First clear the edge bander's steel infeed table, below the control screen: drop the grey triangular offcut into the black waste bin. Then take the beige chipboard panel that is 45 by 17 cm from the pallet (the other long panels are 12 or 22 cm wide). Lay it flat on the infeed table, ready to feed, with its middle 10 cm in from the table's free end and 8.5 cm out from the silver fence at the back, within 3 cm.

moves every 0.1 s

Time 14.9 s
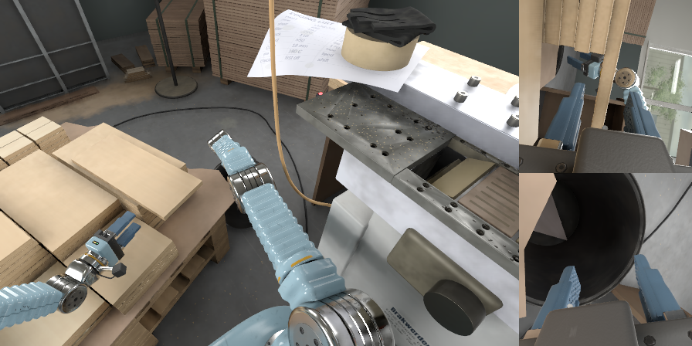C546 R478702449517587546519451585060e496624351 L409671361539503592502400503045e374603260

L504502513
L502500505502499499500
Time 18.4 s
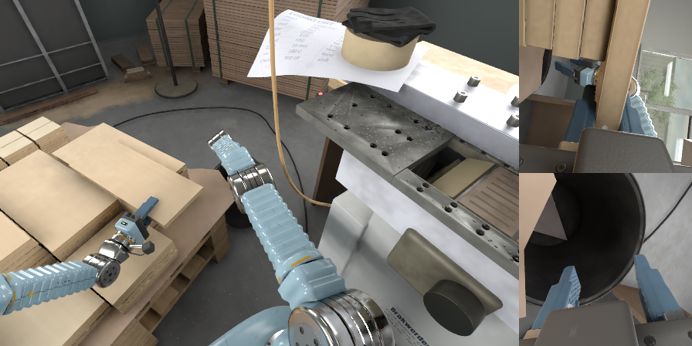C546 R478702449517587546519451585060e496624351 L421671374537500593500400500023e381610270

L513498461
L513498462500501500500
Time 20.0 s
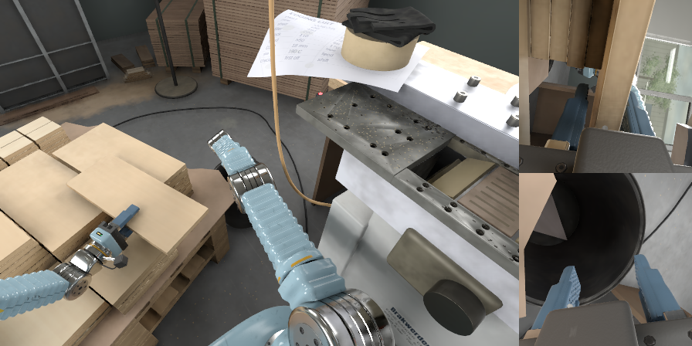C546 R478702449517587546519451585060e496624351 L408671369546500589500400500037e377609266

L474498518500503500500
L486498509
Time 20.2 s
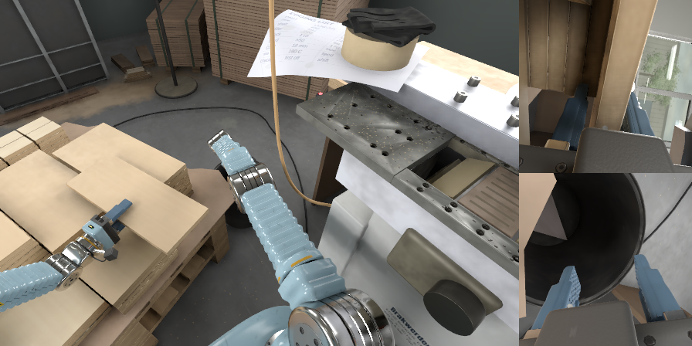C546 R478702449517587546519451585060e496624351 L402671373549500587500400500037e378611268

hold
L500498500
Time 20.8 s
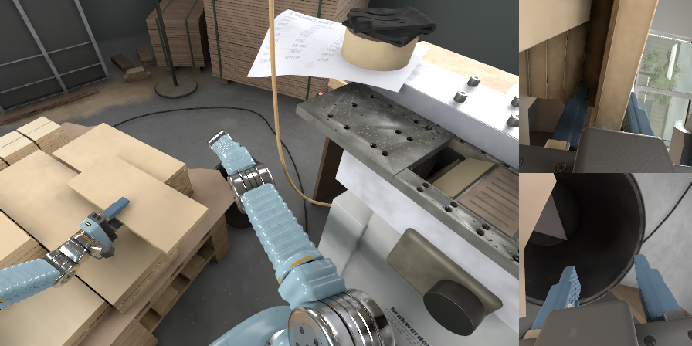C546 R478702449517587546519451585060e496624351 L401671374549500587500400500037e379612268

hold
hold
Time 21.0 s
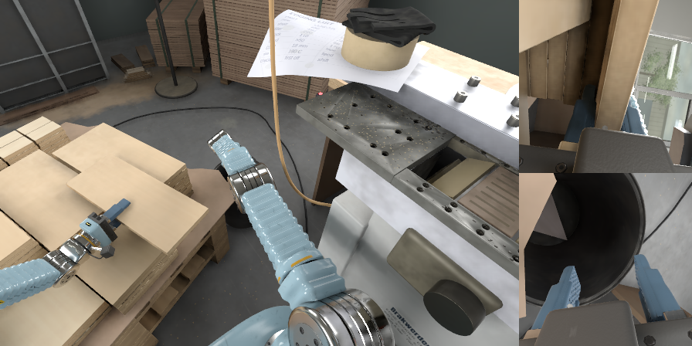C546 R478702449518587546519451585060e496624351 L401671374549500587500400500023e379612268

hold
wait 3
L500491499
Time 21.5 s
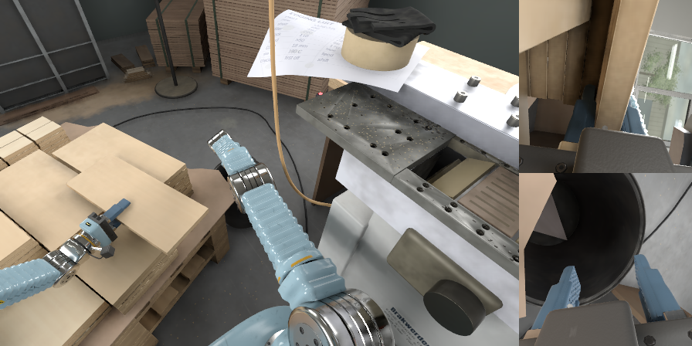C546 R478702449518587546519451585060e496624351 L401671374549500587500400500023e379612268

L500484499501500499500
L500476500502500499500
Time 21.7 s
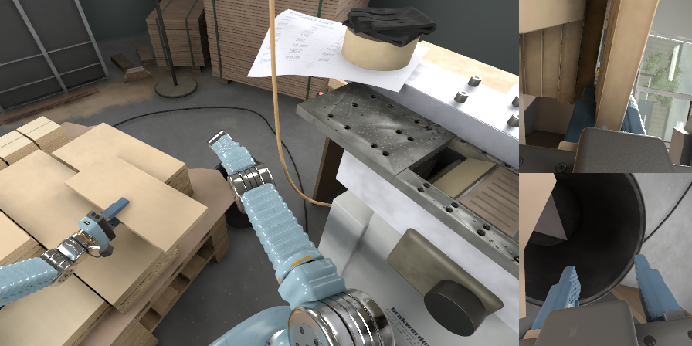C547 R478702449518587546519451585060e496624351 L401668374549501587500400501023e379609267

L501474500
L501479500503500499500
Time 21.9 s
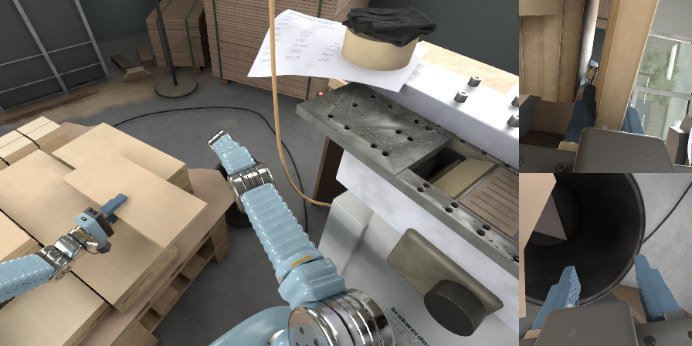C547 R478702449518587546519451585060e496624351 L401664374549501587500400501023e378606267

hold
hold
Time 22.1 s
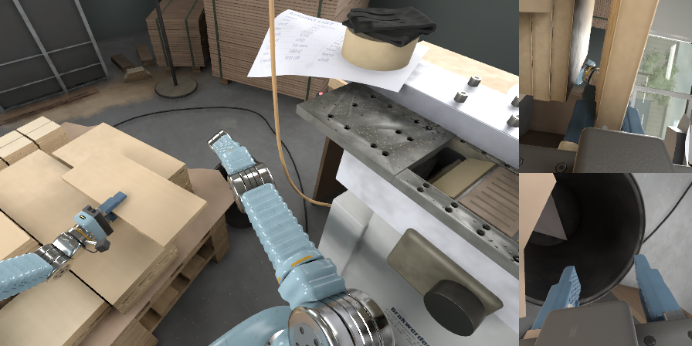C547 R478702449518587546519451585060e496624351 L401663374549500587500400500023e378605266

L500497499
L500496499503500499500
hold
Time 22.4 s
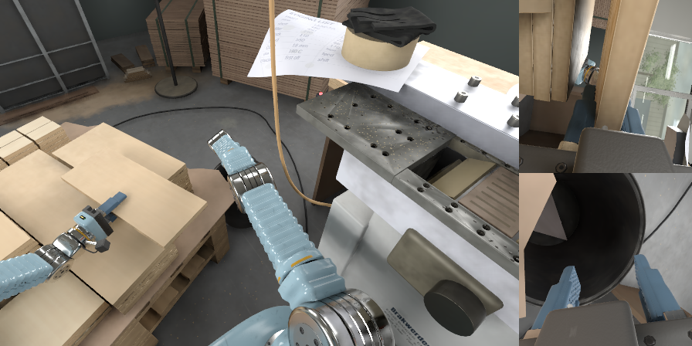C547 R478702449518587546519451585060e496624351 L401663374549500587500400500023e378605266

hold
L503490495502501499500
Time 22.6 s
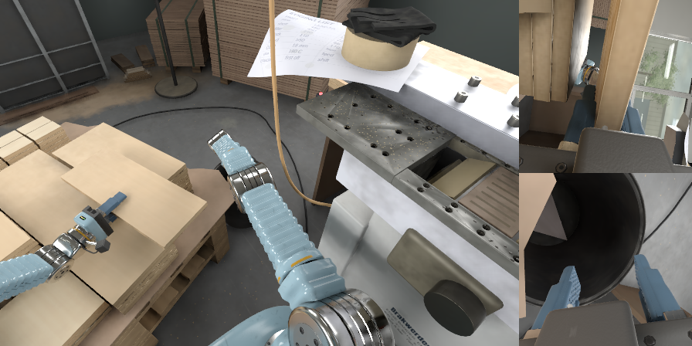C547 R478702449518587546519451585060e496624351 L401663374549499587499400499023e378606266

L506482489503503499500
L510472481503506500500
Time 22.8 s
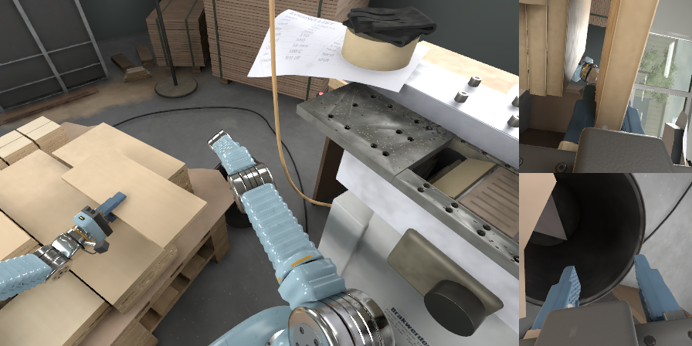C547 R478702449518587546519451585060e496624351 L402661372550499586499400499023e378603265

L513465477502508501500
L517458472502509501500
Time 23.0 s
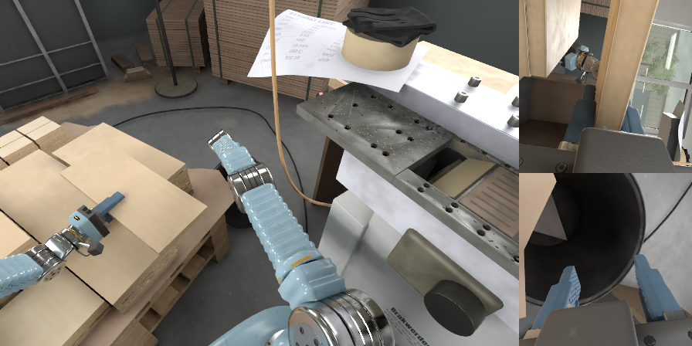C547 R478702449518587546519451585060e496624351 L404655367555499583500400499023e377597262

L520453469502510501500
L522450467503511501500e507457483
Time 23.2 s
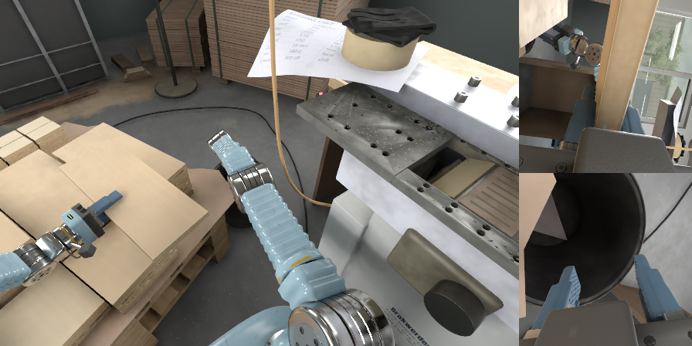C547 R478702449518587546519451585060e496624351 L408646361561500580501400499023e377588258

L524449468503511501500e510457482
L525450469503510501500e511460480
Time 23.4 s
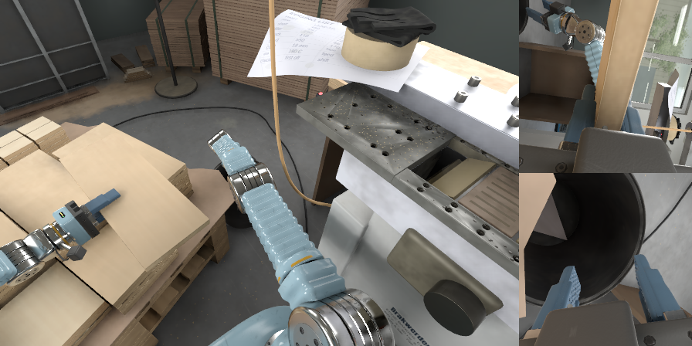C547 R478702449518587546519451585060e496624351 L412637355567500575502400498023e380579255

L526450469502510500500e511462478
L528450469502509500500e513463477
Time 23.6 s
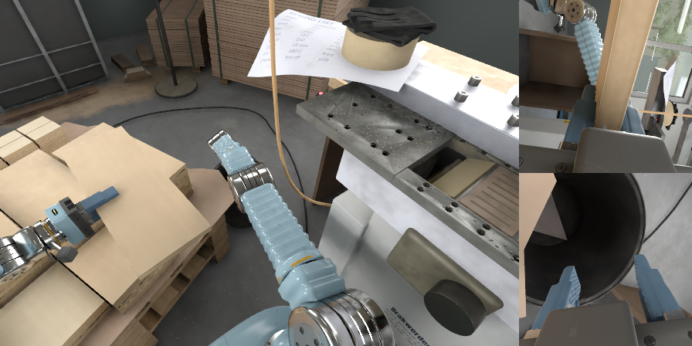C547 R478702449518587546519451585060e496624351 L417628349571501570503400498023e382571250

L530451470502508500500e515465476
L531453470503507500500
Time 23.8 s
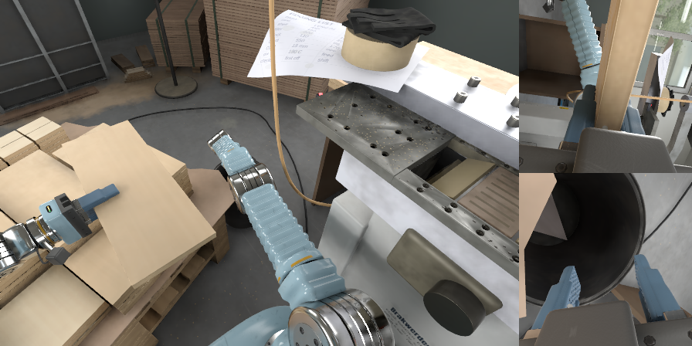C546 R478702449518587546519451585060e496625351 L423618343575501566504400498023e385563245

L533454471503507500500
L535454471502507500500
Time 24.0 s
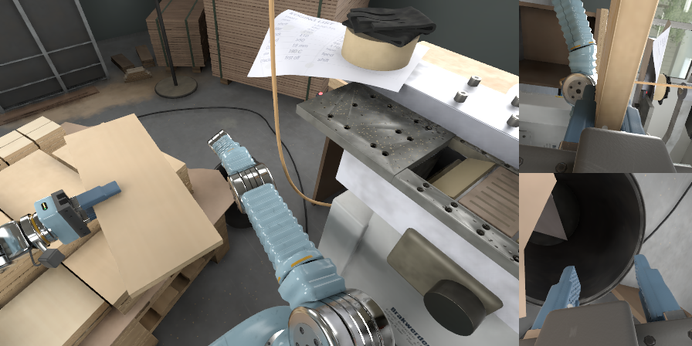C546 R478702449518587546519451585060e496624351 L430610337578501563504400497023e390556240

L536456472502506500500
L538457472502504499500
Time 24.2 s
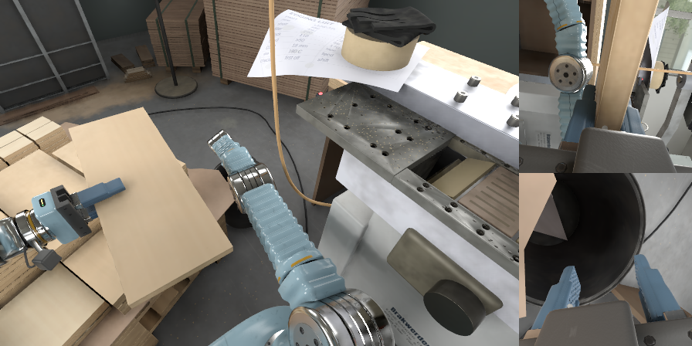C546 R478702449518587546519451585060e496624351 L437602331581502559505400497023e394550234

L539460472502503499500
L541462473
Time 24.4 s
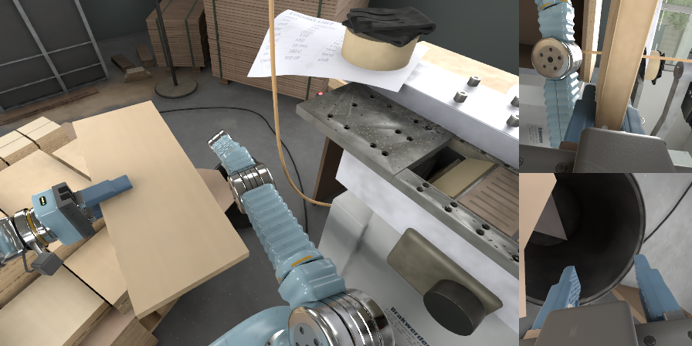C546 R478702449518587546519451585060e496624351 L445594326581502558505400497023e400544228

L542464473
L544465473
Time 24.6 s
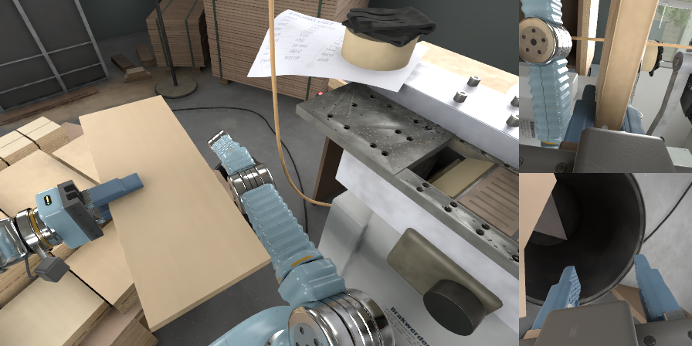C546 R478702449518587546519451585060e496625351 L453587321581502558505400497023e407540221

L545466473502501499500
L545468474
